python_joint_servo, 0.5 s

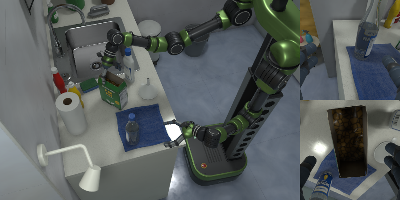R joints -4 60 56 25 -85 144, 799 -119 1270, 0 0 -100, -70 -72 0, 112, tips 0 -65 145, 12 64 147, -12 64 147. L joints 27 -6 123 71 -87 43, 564 265 1200, 93 -15 -34, -16 -99 0, 107, tips 0 63 146, 12 -61 147, -12 -61 147. Torso joints 789. Camera 793 910 2462, -12 -56 -82, -98 19 1
right.servo_j([-0.075, 1.051, 0.981, 0.445, -1.477, 2.506])
right.gripper.move(0.112)
right.move_thumb(0.000, -0.065, 0.145)
right.move_index(0.012, 0.064, 0.147)
right.move_middle(-0.012, 0.064, 0.147)
left.servo_j([0.476, -0.104, 2.153, 1.239, -1.513, 0.743])
left.gripper.move(0.107)
left.move_thumb(0.000, 0.063, 0.146)
left.move_index(0.012, -0.061, 0.147)
left.move_middle(-0.012, -0.061, 0.147)
torso.move(0.789)

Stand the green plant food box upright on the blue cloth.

right.servo_j([-0.074, 1.022, 0.955, 0.448, -1.428, 2.481])
right.gripper.move(0.104)
right.move_thumb(0.000, -0.059, 0.146)
right.move_index(0.012, 0.060, 0.147)
right.move_middle(-0.012, 0.060, 0.147)
left.move_index(0.012, -0.062, 0.147)
left.move_middle(-0.012, -0.062, 0.146)
